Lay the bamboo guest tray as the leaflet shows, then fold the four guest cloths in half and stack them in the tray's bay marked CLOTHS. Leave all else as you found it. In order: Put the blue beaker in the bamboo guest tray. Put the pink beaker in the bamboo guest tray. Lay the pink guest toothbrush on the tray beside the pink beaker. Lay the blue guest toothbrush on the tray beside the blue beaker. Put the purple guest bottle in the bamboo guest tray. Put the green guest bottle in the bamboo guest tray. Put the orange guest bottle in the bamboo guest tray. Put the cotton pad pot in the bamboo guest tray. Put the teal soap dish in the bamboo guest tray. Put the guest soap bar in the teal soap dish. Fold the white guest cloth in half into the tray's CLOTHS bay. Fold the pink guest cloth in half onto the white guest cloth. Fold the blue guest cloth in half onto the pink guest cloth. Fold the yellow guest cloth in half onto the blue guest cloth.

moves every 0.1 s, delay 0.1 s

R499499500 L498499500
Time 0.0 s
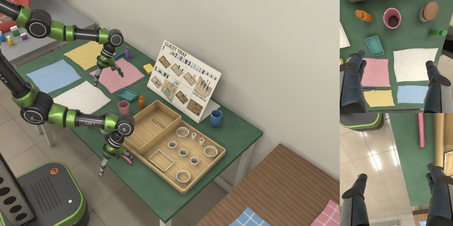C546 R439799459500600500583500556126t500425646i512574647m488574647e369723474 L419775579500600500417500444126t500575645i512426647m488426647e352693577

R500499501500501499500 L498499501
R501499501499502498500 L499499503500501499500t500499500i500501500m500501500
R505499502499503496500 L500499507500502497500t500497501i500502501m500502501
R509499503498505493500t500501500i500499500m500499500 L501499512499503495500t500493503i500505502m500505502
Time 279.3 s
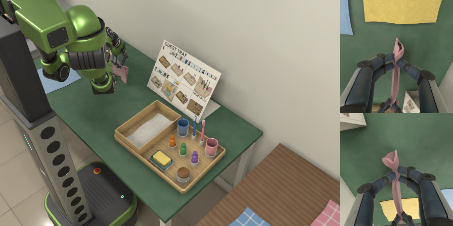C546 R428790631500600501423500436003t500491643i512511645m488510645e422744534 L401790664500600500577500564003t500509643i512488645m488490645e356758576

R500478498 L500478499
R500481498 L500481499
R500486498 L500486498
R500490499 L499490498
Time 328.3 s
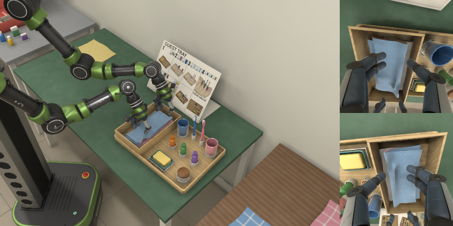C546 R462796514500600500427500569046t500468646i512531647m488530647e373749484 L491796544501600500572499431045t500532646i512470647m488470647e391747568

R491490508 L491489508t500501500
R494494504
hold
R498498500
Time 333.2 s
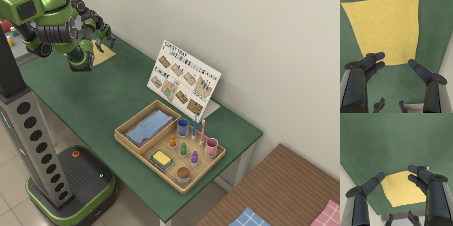C546 R401791673499600500419500441049t500467646i512533647m488533647e389744576 L376791707500600500581500558050t500534646i512467647m488467647e322754622

B508505541
B506505533
B504504525
B503502516
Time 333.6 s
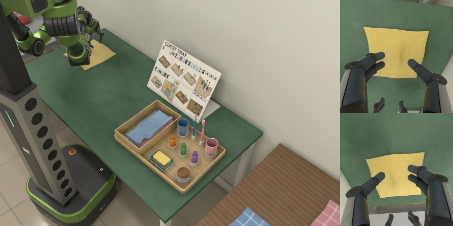C546 R382791685499600500428499431049t500467646i512533647m488533647e384744588 L353791716500600500572500569050t500534646i512467647m488467647e310754624

B502501507
hold
hold
hold
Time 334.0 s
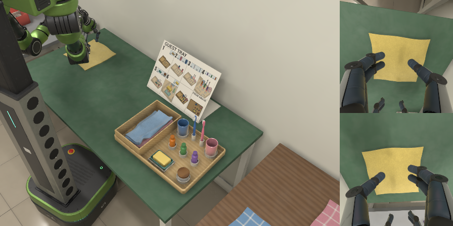C546 R379791687499600500429500429049t500467646i512533647m488533647e384744589 L350790717500600500571500571050t500534646i512467647m488467647e309754624

hold
hold
R500502499 L500502499
R501506499t500499500 L500506499m500499500
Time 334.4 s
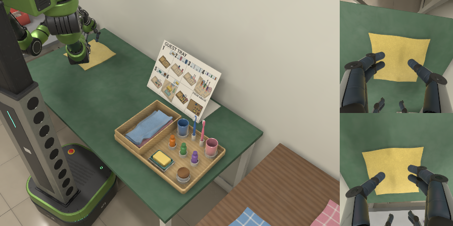C546 R379791687499600500429500429049t500467646i512533647m488533647e384744589 L350791717500600500571500571050t500534646i512467647m488467647e309754624

R501513499 L500513499
R500519499i500501500m500501500 L500519499t500501500i500499500
R500526499t500499500 L500526500
R500531500 L500531500m500499500
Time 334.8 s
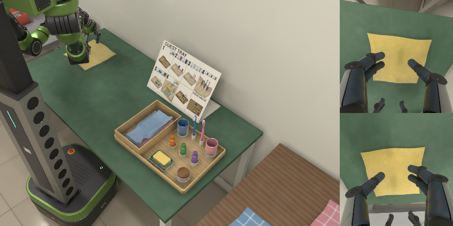C546 R379795687499600500429499429050t500466646i512533647m488533647e384744589 L350795717500600500571500571050t500534646i512467647m488467647e309755623

R500534500i500501500m500501500 L500534500i500499500
R500535500t500499500 L500535500t500501500i500499500
R500534499 L500534500
R500532499 L500533500
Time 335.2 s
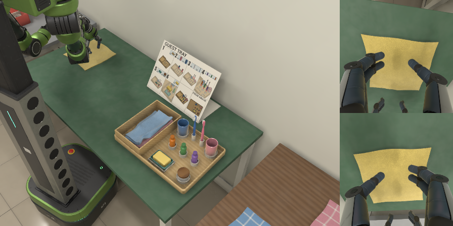C546 R379807687499600500429499429052t500465646i512534647m488534647e384743590 L349807717500600500571500570052t500535646i512466647m488466647e309755623

R500529499500501499500 L500529500
R500525499 L500525500
R500520499 L500520500
R500516499501500500500 L500516499
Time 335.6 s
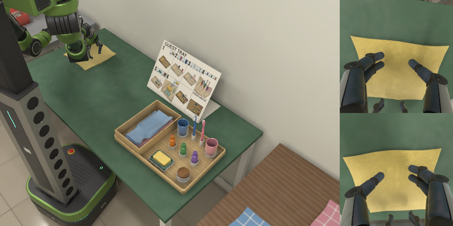C546 R379816687500600499429500430052t500465646i512534647m488534647e383741593 L349816718500600500571500571052t500535646i512466647m488466647e309755623

R500513498 L500513498
R500511498 L500510498
R500508498 L500507498
R500505499 L500505499
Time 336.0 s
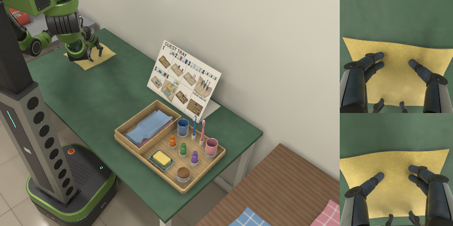C546 R379821687500600500429500430052t500465646i512534647m488534647e383741593 L349821718500600500571500571052t500535646i512466647m488466647e309755623

hold
hold
hold
hold
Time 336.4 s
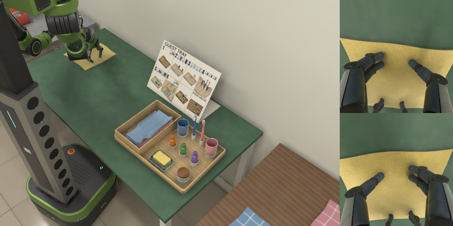C546 R379822687500600500429500430052t500465646i512534647m488534647e383740594 L349822718500600500571500571052t500535646i512466647m488466647e309755624

R501500498 L500500499
R501502498 L500501499
R501503499 L500502499
R500504499 L500503499
R500504499 L500504499
Lm500499500
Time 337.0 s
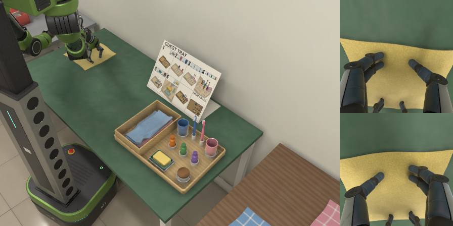C546 R379823687500600500429500430052t500465645i512534647m488534647e383740594 L349822718500600500571500571052t500535646i512466647m488466647e309754624

Ri500501500m500501500 L500503499
Li500499500
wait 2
L500503498
Rt500499500i500501501 Lt500501500
R500502498t500503500i500499501m500498500 Lt500497499i500502500m500502500
Rt500508499i500494500m500494500 Lt500492498i500506499m500506499
